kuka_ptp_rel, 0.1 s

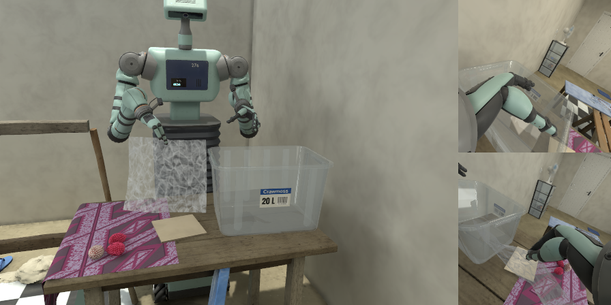R joints 13 14 -7 130 58 -101 60, 430 -127 874, 3 45 -89, 99 8 7, 0, tips 12 36 105, 14 45 106, 5 38 53. L joints 11 14 -17 135 17 -85 127, 480 141 938, 62 -65 -44, -66 -74 15, 81, tips 13 10 103, 18 -89 104, 3 -89 105. Torso joints 231. Camera 1529 -192 1109, -93 26 -24, 26 97 2

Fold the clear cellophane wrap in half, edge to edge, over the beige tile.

R: PTP_REL {A1 -0.24, A2 -0.05, A3 -0.13, A4 0.35, A5 -0.09, A6 -0.13, A7 0.15}
R: GRIP(0.4)
